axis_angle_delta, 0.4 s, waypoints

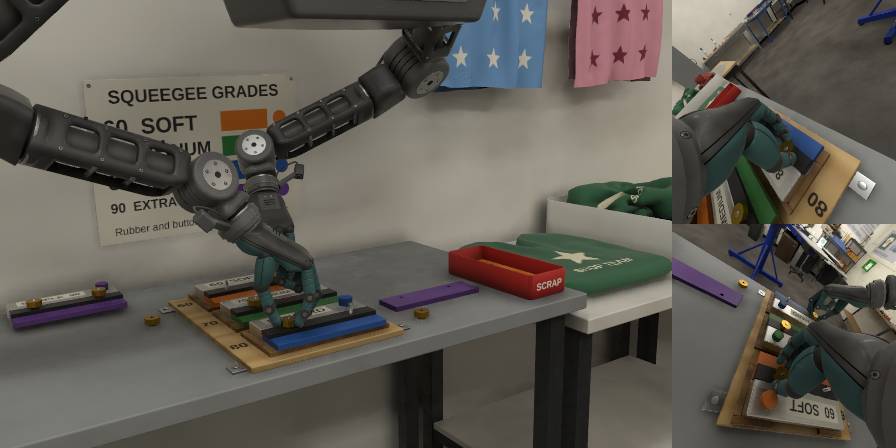R 280 -36 900, 0 0 -100, -95 31 0, 26, tips 16 27 125, 24 68 126, 6 68 126, -10 40 66. L 61 86 900, 1 0 -100, 49 87 0, 15, tips 18 -32 124, 24 -63 125, 6 -61 124, -10 -43 56. Base. Camera -773 578 1236, 80 -56 -21, -58 -82 -3

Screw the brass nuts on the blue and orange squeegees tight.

right position: 0.0 0.0 0.0; rotation: 0.00 0.00 1.00 15.8; gripper: 0.4; thumb: -0.1 0.9 -0.2; index: -0.1 -0.9 -0.1; middle: 0.0 -0.8 -0.2; ring: 0.0 0.0 0.0
left position: -0.2 -0.1 0.1; rotation: 0.01 0.03 -1.00 16.6; gripper: 0.1; thumb: -0.6 -1.6 -0.6; index: -0.2 1.0 -0.3; middle: 0.0 0.6 -0.2; ring: 0.0 0.0 0.0
base: 0.0 0.0 0.0
